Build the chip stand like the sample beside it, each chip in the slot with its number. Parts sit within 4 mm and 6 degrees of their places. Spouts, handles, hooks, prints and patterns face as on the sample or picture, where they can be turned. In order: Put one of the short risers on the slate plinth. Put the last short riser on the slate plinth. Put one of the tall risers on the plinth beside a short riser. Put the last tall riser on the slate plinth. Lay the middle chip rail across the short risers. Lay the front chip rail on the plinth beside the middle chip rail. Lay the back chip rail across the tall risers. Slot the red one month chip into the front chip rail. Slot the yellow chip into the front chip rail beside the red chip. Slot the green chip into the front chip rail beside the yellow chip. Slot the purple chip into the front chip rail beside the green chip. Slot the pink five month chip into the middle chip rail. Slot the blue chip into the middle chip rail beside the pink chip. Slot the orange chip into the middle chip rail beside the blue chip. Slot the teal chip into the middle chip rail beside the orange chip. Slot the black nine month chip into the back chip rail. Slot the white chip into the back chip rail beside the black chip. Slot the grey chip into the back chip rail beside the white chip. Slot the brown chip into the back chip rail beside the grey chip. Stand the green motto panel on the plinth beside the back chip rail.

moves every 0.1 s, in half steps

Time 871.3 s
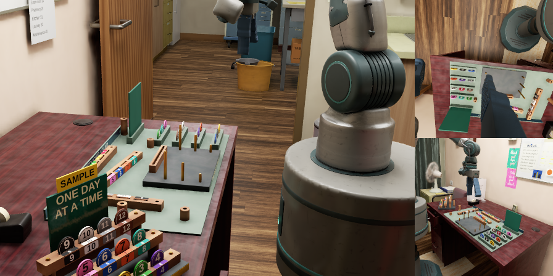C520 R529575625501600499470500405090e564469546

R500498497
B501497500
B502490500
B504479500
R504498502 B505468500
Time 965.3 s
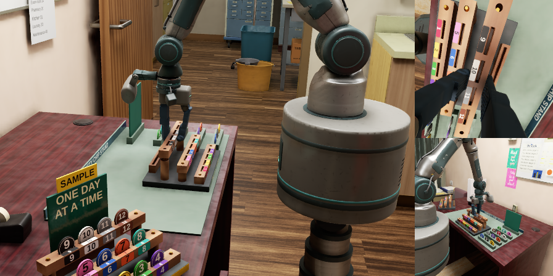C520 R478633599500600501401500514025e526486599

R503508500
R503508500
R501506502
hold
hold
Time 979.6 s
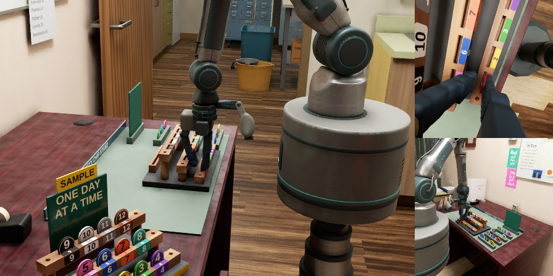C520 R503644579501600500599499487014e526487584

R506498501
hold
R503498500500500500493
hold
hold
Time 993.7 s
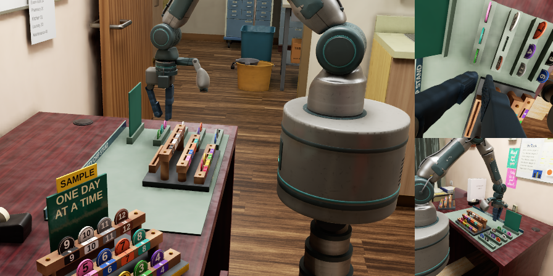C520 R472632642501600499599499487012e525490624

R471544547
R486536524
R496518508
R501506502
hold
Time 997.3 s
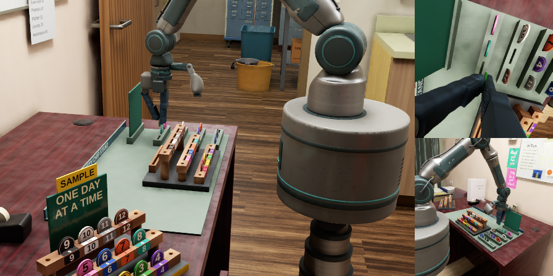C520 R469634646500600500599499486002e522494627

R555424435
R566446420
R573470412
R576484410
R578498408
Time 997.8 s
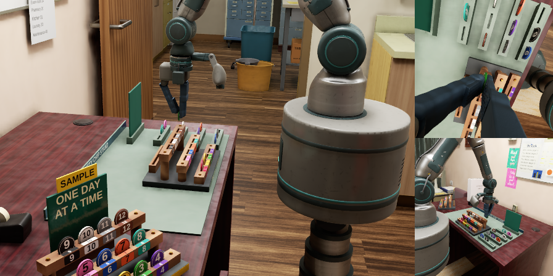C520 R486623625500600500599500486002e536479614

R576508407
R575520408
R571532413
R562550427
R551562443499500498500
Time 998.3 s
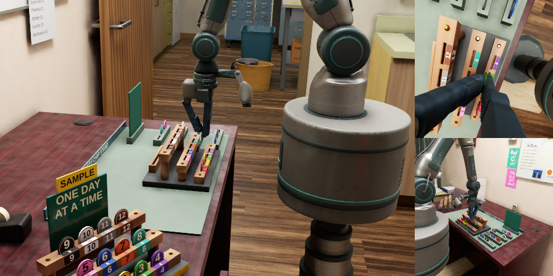C520 R503632604500600500599500486002e537477603

R531558465
R514540486
R505520496
hold
R503498500
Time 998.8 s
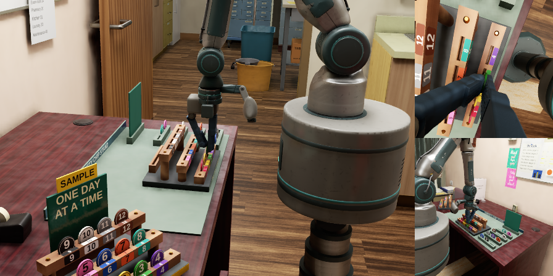C520 R506639601501600500599499486002e529483600

hold
hold
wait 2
R500502500
R500508500
R500510500
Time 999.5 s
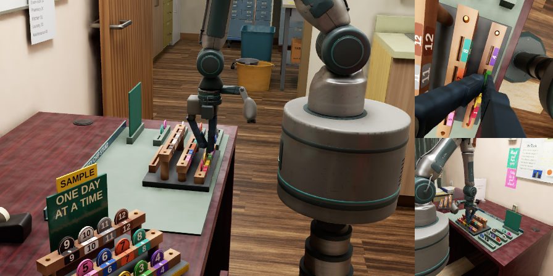C520 R506641601501600500599499486002e529483601

R500510500
R500508500
R501508502500500500507
R503508500
R503508500
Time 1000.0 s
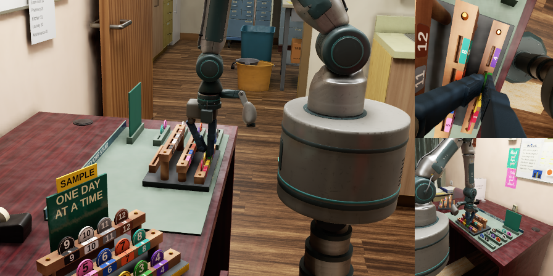C520 R506643601501600500599499486002e526485601

hold
R500500500
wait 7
R503500503
hold
hold
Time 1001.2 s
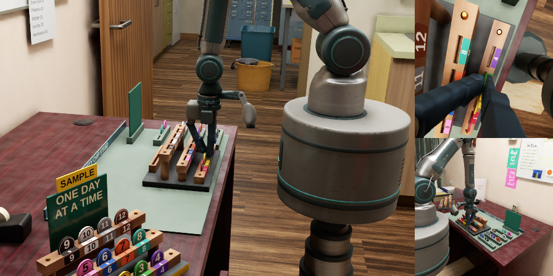C520 R506644601501600500599499486002e525486601

R503500500
hold
hold
R503500500500500500510
hold
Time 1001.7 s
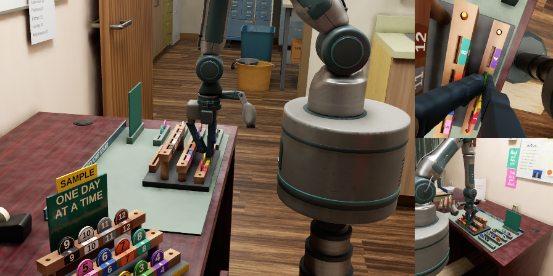C520 R506644601501600500599499486002e525486601

R504500499
R506498501
hold
R503498500500500500493
hold
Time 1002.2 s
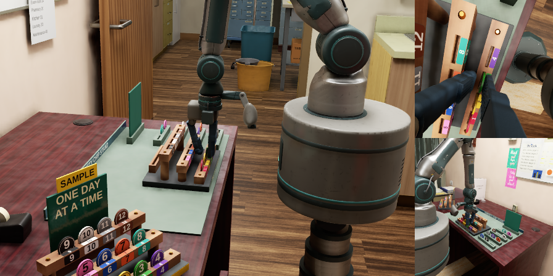C520 R506644601501600500599499486015e525486601

hold
hold
hold
hold
R503486500
R501470502
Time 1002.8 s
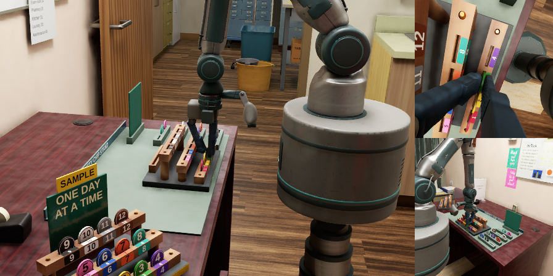C520 R506643601501600500599499486007e526486601

R501444502
R502426506500500500506
R501414523
R498420542
R494442569
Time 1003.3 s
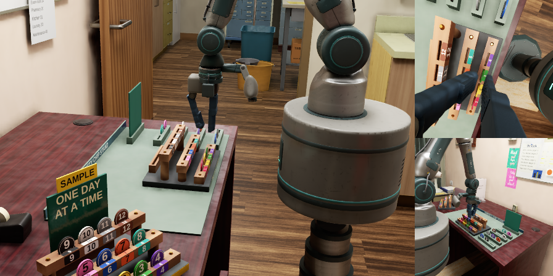C520 R506625607501600500599499486013e543474603

R491470590
R488498603
R489518604
R491530603
R490536601
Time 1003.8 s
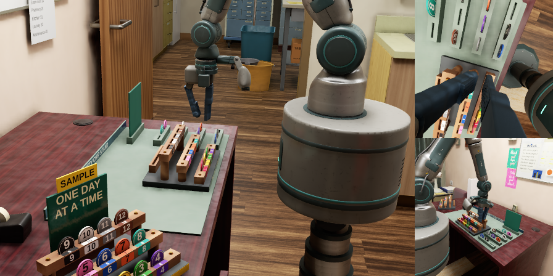C520 R503627632501600499599499486013e542475616

R488540600
R490544598504498502500
R492542592
R493538580
R494530556
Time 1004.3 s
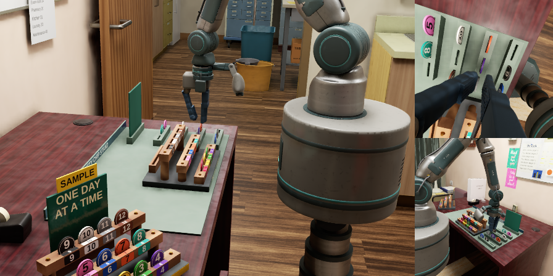C520 R500637654501600500599499487013e536485632

R497522534
R500510513
R501504504500500500500
hold
hold
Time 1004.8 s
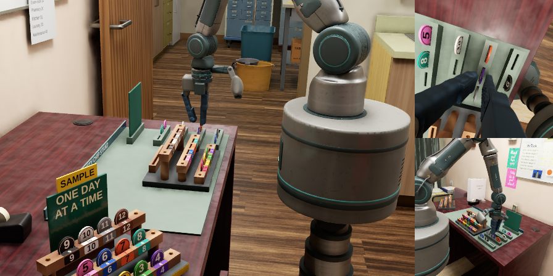C520 R500639657501600499599499487013e534488636

hold
hold
R500496497
R501496494
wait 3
R500506500
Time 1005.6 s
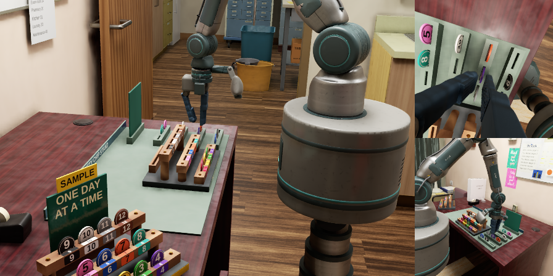C520 R500639657501600500599499487013e534488636

R500516500501502502500
R499530498
R500538497500502500500
R499534498
R499524498
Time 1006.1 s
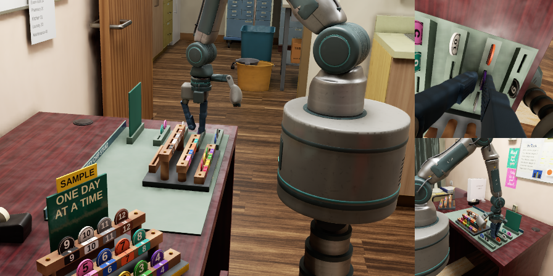C520 R499647657501600500599499486013e529493639

hold
R502502499
hold
R502498499500500500487
hold
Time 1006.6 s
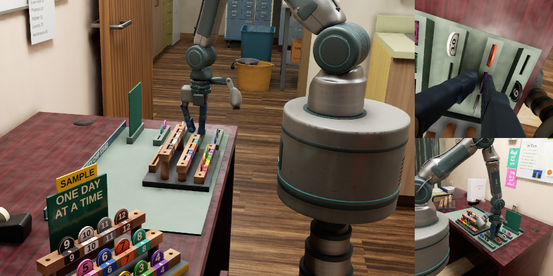C520 R499648657501600500599499486013e528494639

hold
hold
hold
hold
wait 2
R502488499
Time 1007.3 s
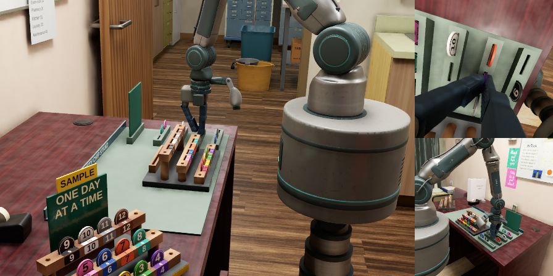C520 R499648657501600500599499486002e528494639

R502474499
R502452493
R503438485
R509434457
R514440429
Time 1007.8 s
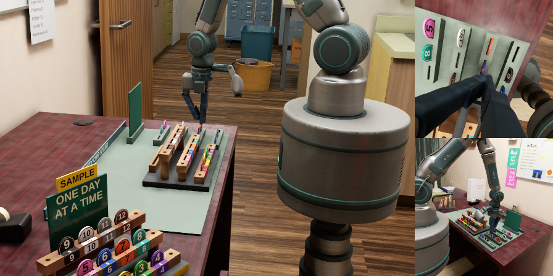C520 R500636652501600500599499486000e535486633

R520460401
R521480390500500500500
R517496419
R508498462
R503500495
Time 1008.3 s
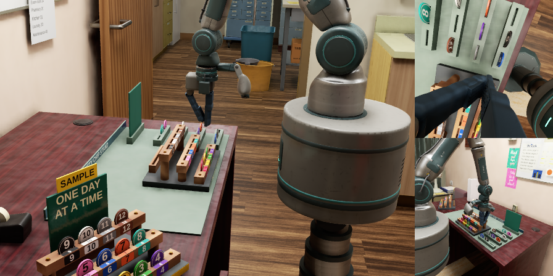C520 R503632634500600501599500486000e538479620

hold
hold
hold
R500492510
R499490524500500500513
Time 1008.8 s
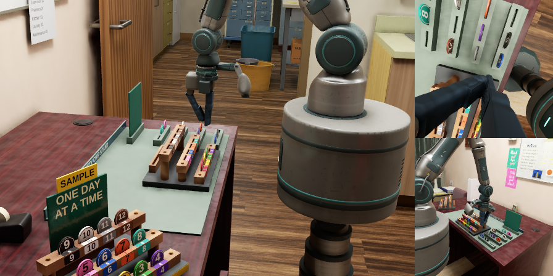C520 R503631635501600500599499486000e538479621

R493498552
R488514574
R487526588
R487532585
R491528562
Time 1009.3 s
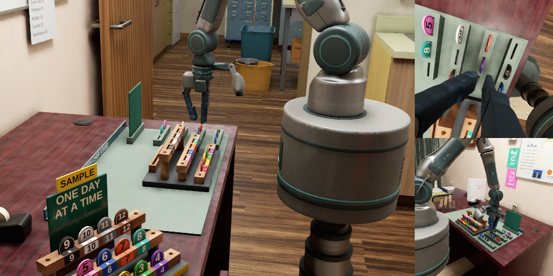C520 R500637654501600499599499486013e536485632

R495522535
R500510513
hold
hold
hold
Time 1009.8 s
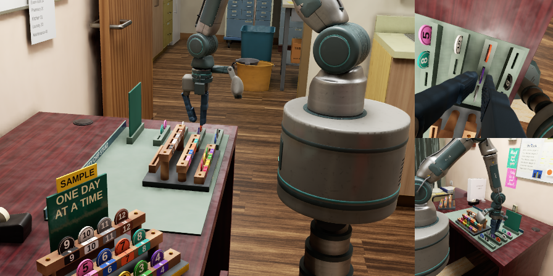C520 R500639657501600500599499486013e534488636

hold
R500506497
R499516496
R497530497
R497538500501498502500
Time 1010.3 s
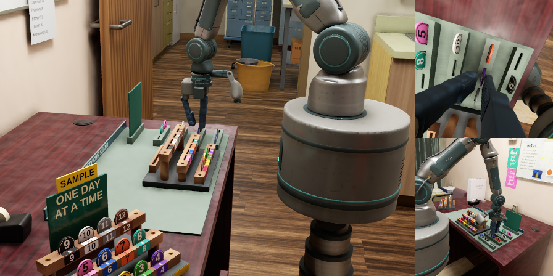C520 R499644657501600500599499486013e532490637

R499536498
R499524498
hold
R502502499
hold
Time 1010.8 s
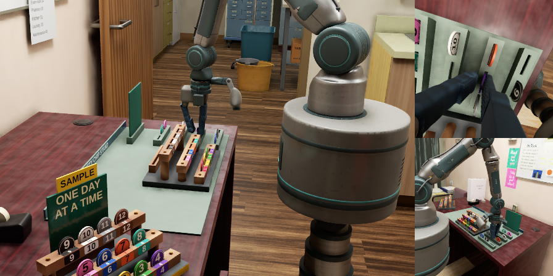C520 R499648657500600500599500487013e528494639

R502498499500500500487
hold
hold
hold
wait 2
R502488499
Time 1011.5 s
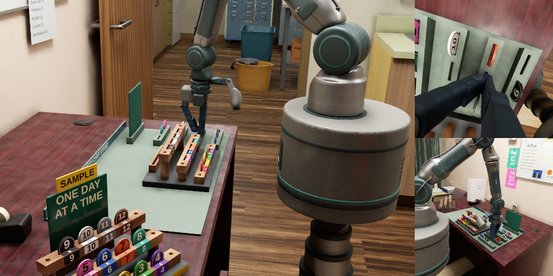C520 R499648657500600500599500487002e528494639

R500474497
R502452493
R503438485
R510432458
R514440429
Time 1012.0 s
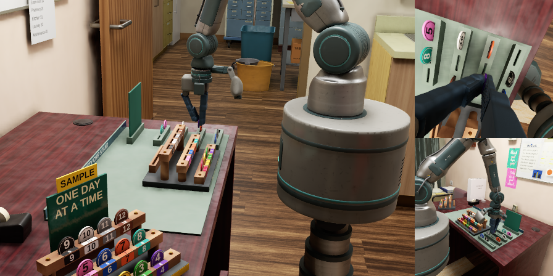C520 R500637653500600500599500487002e535486633

R520460401
R521482390
R523500386
R523510386
R523522391497502500500
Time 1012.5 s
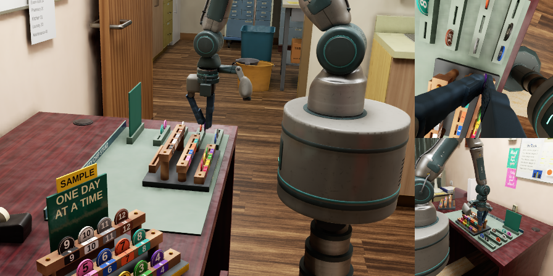C520 R505633627500600501599500486002e537479616

R520528404
R515532433
R508528462
R504516486
hold
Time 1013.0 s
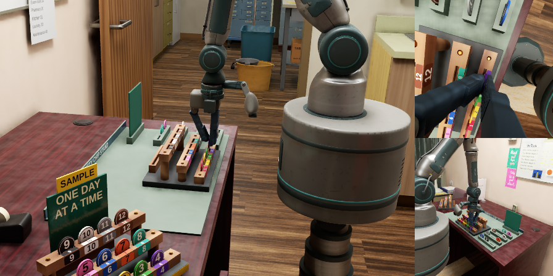C520 R507639612500600500599500486002e530482609

hold
hold
hold
R501500502
hold
R501500502
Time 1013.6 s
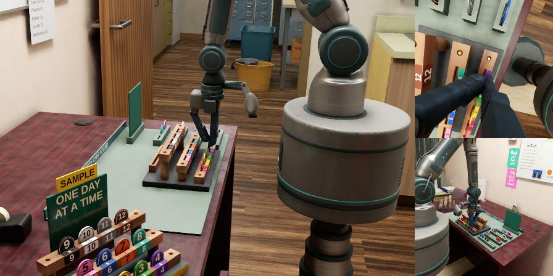C520 R507640612500600500599500486002e530482609

R501498502
hold
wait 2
R503502500
R503506500499500498500
R501510502
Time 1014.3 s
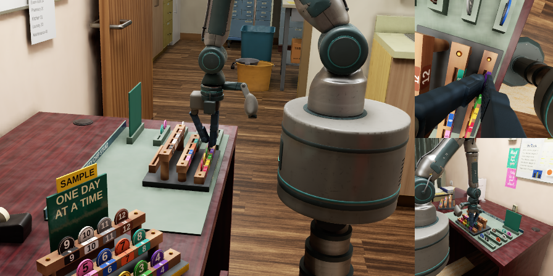C520 R507641613501600500599499486002e529483609

R501510502
R503510500
R503508500500500500507
R502508499
R500508500
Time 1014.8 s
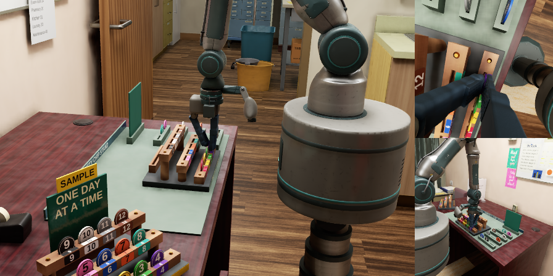C520 R507644613501600500599499486002e527485610

hold
hold
R503500500
hold
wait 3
R502500499500500500510
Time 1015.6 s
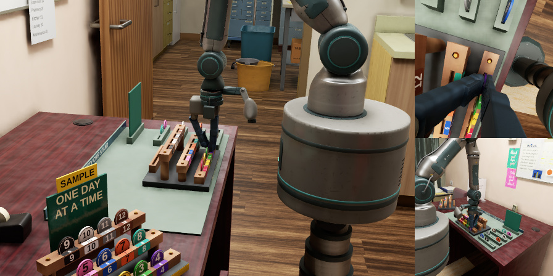C520 R507644613501600500599499486003e526486610

R503500500
hold
R504498499501500502503
hold
R503498500
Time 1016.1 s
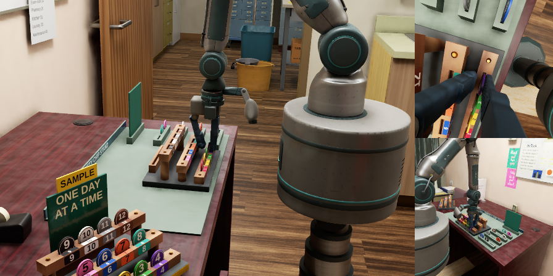C520 R508644613500600500599500486008e526486610

R503498500
hold
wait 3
R503486500
R501468502
R501440502
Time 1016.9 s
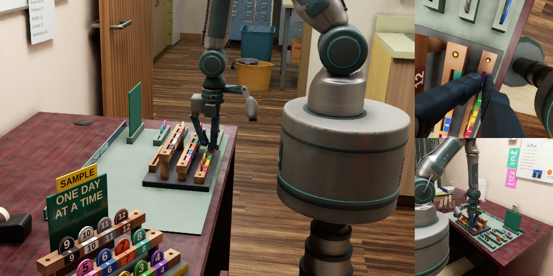C520 R508642613501600500599499486006e529484609

R497418505500500500506
R490404519
R479406538
R465430562
R452458580
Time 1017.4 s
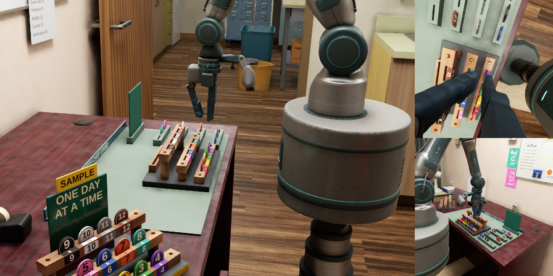C520 R504621620500600500599500486012e547472610

R444488592
R443508595500498500500
R445522594
R446530593
R445538591
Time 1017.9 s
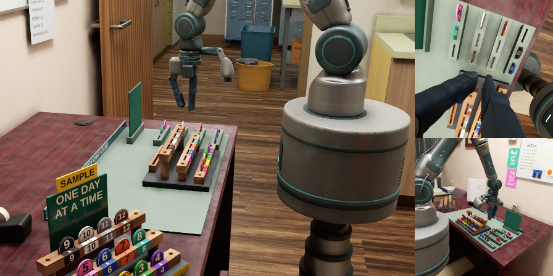C520 R489623643501600499599499487012e538479623

R447542590
R448544589
R449544586
R450542582
R454538573
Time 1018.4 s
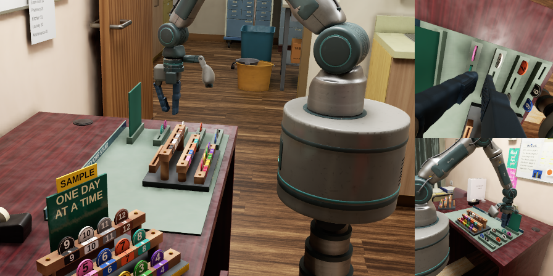C520 R476634665501600499599499487012e527494637

R469530554
R481522531
R492510512
hold
hold
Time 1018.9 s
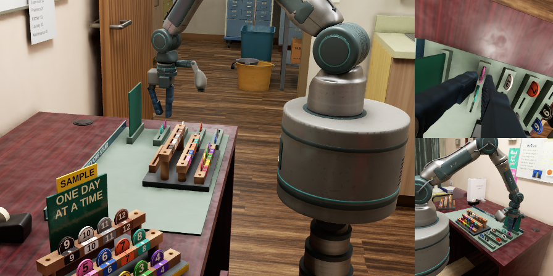C520 R471639673501600499599499487012e523501642

R502498499
R502498499
hold
hold
R502496496
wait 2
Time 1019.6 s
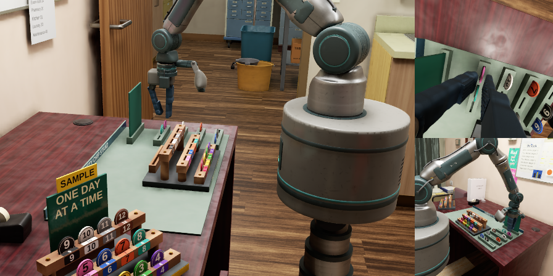C520 R471639673501600500599499487012e523501642

hold
R502506499
R502516499
R500532497
R499538498
R497534500501500502500
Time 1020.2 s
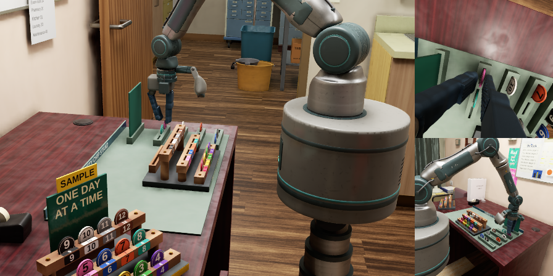C520 R471645673501600499599499487012e521505643

R499524498
hold
R500502497
hold
R502498499500500500487
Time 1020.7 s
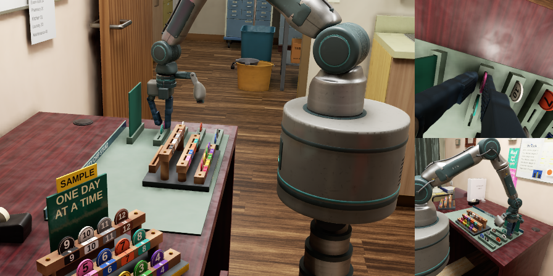C520 R470649673500600500599500487012e520507644

hold
hold
hold
hold
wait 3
R502486499
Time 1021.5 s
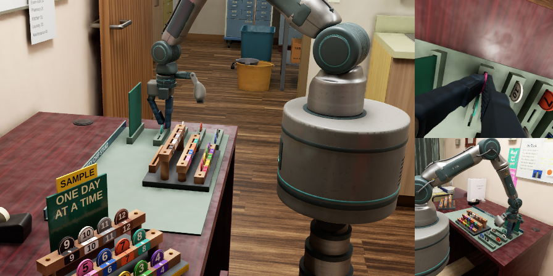C520 R470649673500600500599500487002e520507644

R502474499
R502456496
R503442487
R508424468
R513418443
